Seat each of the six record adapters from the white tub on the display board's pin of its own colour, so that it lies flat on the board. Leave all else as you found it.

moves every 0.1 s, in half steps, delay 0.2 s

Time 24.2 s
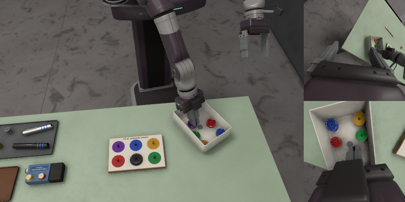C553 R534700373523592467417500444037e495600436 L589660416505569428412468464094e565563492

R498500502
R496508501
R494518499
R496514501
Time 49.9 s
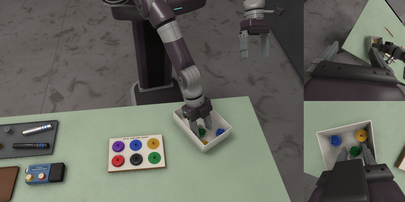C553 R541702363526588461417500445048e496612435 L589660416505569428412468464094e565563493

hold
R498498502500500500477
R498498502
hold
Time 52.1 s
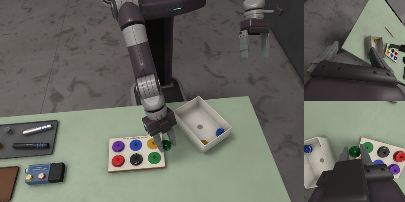C553 R503690341523589460413500451037e474612426 L589660416505569428412468464094e565563493

R475512487
R489506496
hold
hold
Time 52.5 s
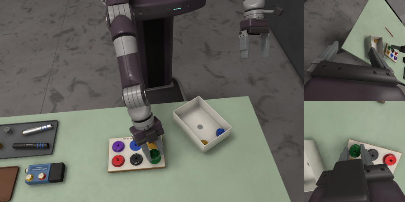C553 R496694337522589459412500452037e470619425 L589660416505569428412468464094e565563493

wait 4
R501498504
hold
hold
hold
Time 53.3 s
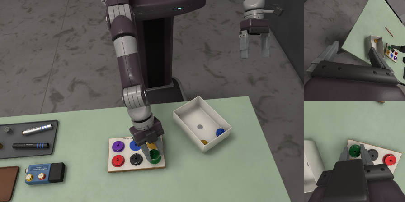C553 R497694337522589459412500452037e470619425 L589660416505569428412468464094e565563493

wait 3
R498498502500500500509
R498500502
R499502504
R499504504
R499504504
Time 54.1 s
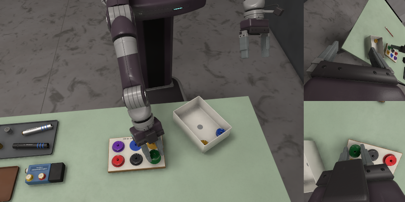C553 R497694337522589459412500452038e470620425 L589660416505569428412468464094e565563493

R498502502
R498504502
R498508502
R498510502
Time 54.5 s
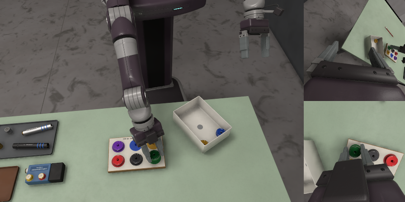C553 R497695337522589459412500452038e470621425 L589660416505569428412468464094e565563493

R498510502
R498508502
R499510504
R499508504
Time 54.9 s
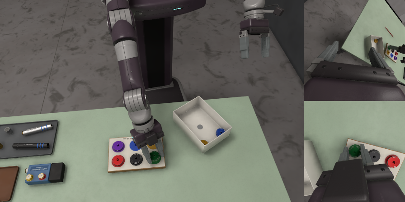C553 R497698337522589459412500452038e470624425 L589660416505569428412468464094e565563493

hold
hold
R498500502500500500510
R498500502500500500508
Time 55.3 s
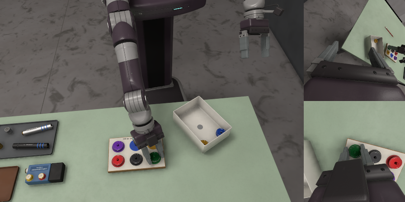C553 R497699337522588459412500452038e470625425 L589660416505569428412468464094e565563493

R498494502
R501480504
R505462505
R526446517498498498500
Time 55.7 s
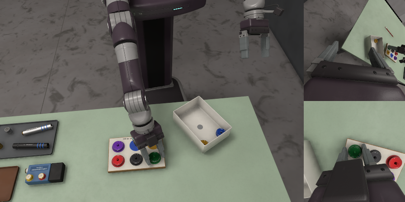C553 R497698337522588459412500452046e470624425 L589660416505569428412468464094e565563493

R551440527498498498460
R576454538498496498460
R590474545498494498485
R597486546498494498500
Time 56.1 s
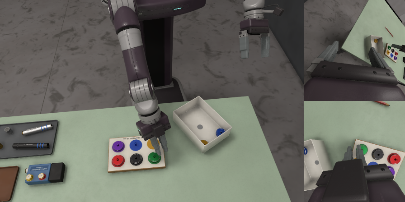C553 R507688342524587458413500450001e476608427 L589660417505569428412468464094e565563493

R597490546495494497500
R597492546495494497500
R597492548497494497500
R597494546497494497500
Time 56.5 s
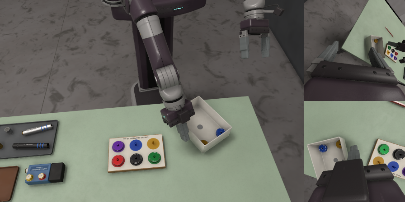C553 R528686351527586456415499447000e487603432 L589660416505569428412468464094e565563492

R595494546495496497500
R585496540
R574498537500498498500
R553502527
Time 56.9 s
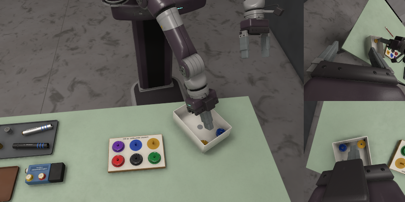C553 R548685361530584455417499445000e497603438 L589660417505569428412468464094e565563493

R530500516
R512498508
hold
hold
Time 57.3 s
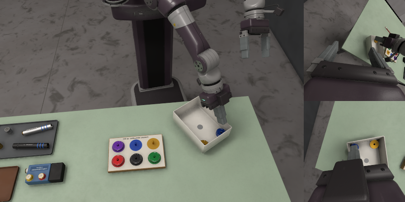C553 R557685365530584455417500444000e502606440 L589660416505569428412468464094e565563492

hold
hold
hold
R496498501
hold
R496498501
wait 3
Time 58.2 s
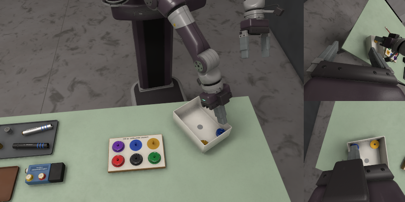C553 R557686364531584455417500444000e502606440 L589660416505569428412468464094e565563492

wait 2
R500510500
R501526496
R503546493
R503558493
R500550498
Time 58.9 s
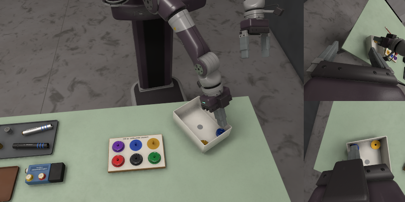C553 R557691363530584455417500444000e502613439 L589660417505569428412468464094e565563492

R498532500
R498518502
R497510503
R484504502
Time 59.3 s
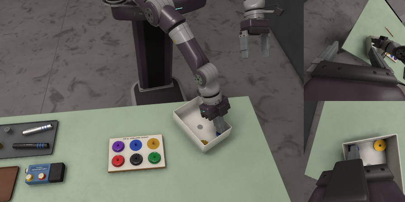C553 R558700363530584455417500444000e502622439 L589660416505569428412468464094e565563493

R469502501
R459502501
R459502501
R472502502
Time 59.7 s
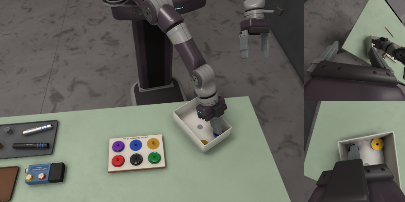C553 R553700362531584455417500444000e500617438 L589660417504569428412468464094e565563492

R486502503
hold
hold
R500498500508500506500
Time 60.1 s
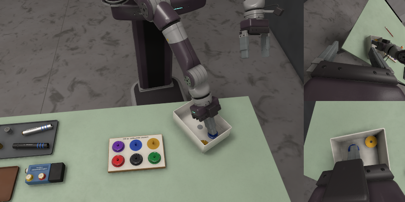C553 R550700362531584455417500444000e499615437 L589660417504569428412468464094e565563492

R502494500515498511540
R502492500512500508540
R500494502505500503540
R498496502500500500511
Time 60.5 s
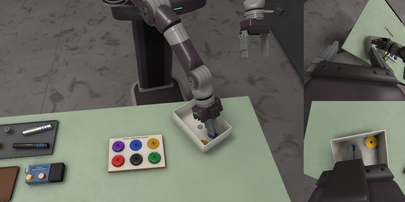C553 R550700362526588461417500444037e499620437 L589660416505569428412468464094e565563492

R498500502
R502508500
R504518499
R502514500
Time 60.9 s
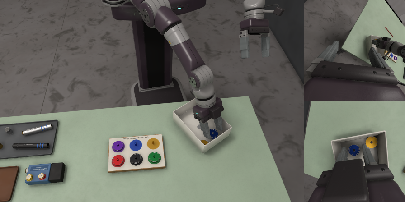C553 R551700362526588461417500444048e499622437 L589660417505569428412468464094e565563493

hold
hold
R497498503500500500477
hold
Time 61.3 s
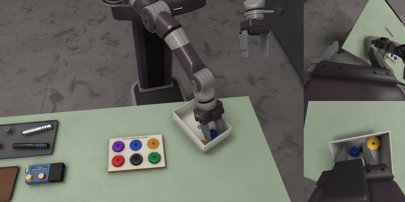C553 R551703361526588461417500444048e499626437 L589660416505569428412468464094e565563493

R498498502
hold
hold
hold
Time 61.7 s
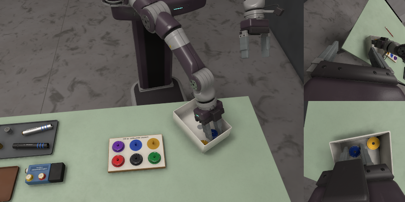C553 R551703361526588461417500444037e499626437 L589660416505569428412468464094e565563492

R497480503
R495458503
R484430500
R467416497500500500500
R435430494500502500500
